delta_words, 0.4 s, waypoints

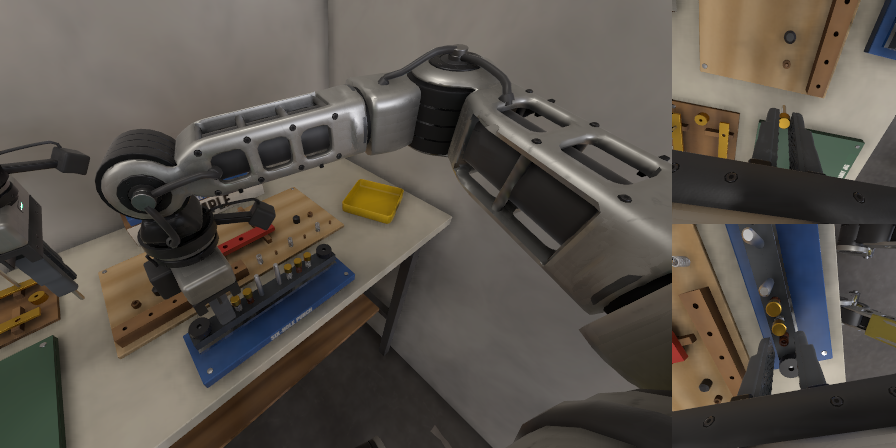R -159 327 196, 0 100 0, 65 0 -76, 22. L -349 277 203, 0 100 0, 65 0 -76, 11. Base. Camera 386, 0 67 75, 100 0 0

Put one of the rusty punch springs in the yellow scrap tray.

R down 11 L right 0 tipaway 0 close 11 B500500500
